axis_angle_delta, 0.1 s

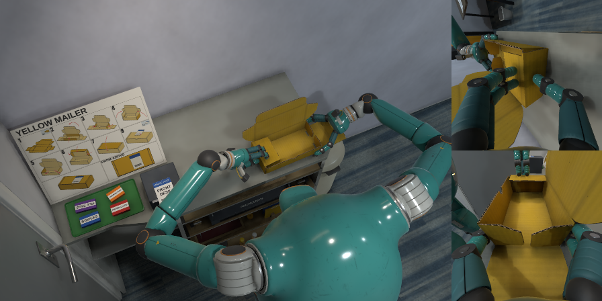R 421 -214 875, -1 94 -33, 100 3 6, 110, tips 0 -63 146, 12 65 147, -12 63 147. L 408 -10 902, 6 -77 -63, 7 63 -77, 24, tips 0 19 144, 12 -23 147, -12 -21 146. Base. Camera -247 338 2332, 45 -16 -88, -39 -92 -4

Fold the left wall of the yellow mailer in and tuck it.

right position: 0.0 0.1 0.0; rotation: -0.39 -0.15 -0.91 0.1; gripper: 9.3; thumb: 0.0 1.1 0.1; index: 0.0 -1.0 0.2; middle: 0.0 -0.8 0.1
left position: 0.2 0.4 -0.5; rotation: -1.00 -0.02 0.00 7.2; gripper: 0.7; thumb: 0.0 -0.2 -0.1; index: 0.0 0.5 -0.1; middle: 0.0 0.3 -0.1
base: 0.0 0.0 0.0
